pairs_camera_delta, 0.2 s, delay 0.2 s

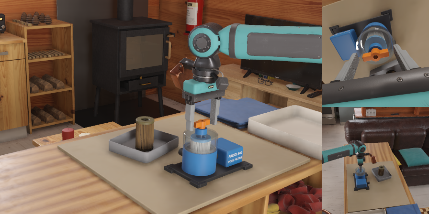R 110 43 1243, -4 95 31, -79 16 -60, 76. Camera 584, 4 -95 -31

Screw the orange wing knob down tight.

position x=+2 y=-28 z=-9 rotation rx=+0.0 ry=+0.1 rz=+0.0
